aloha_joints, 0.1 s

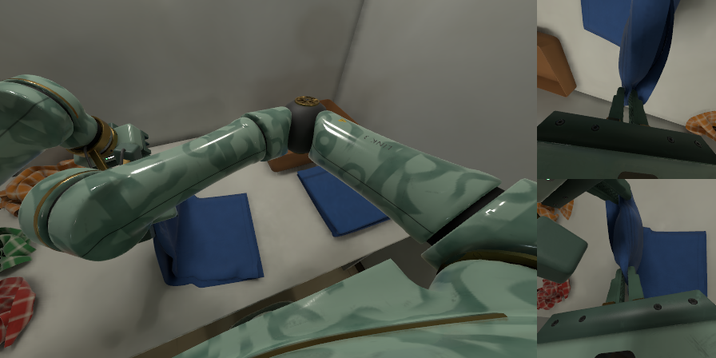R joints 90 -7 -86 108 91 -120 147, 386 143 222, 52 22 -83, 13 -98 -18, 8. L joints 76 40 -59 111 103 -111 -83, 524 143 228, 35 -21 -91, 8 98 -20, 10. Torso joints 319. Base. Head -20 52. Camera 144 -26 548, 58 -21 -78, -34 -94 0
[1.332, 0.689, -1.032, 1.946, 1.792, -1.935, -1.454, 0.09, 1.576, -0.126, -1.498, 1.893, 1.588, -2.100, 2.571, 0.07, 0.319, 0.000, 0.000, 0.000, -0.352, 0.900]

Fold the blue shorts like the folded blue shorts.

[1.329, 0.638, -1.070, 1.920, 1.754, -1.946, -1.429, 0.05, 1.543, -0.076, -1.514, 1.941, 1.545, -2.078, 2.564, 0.07, 0.319, 0.000, 0.000, 0.000, -0.352, 0.900]
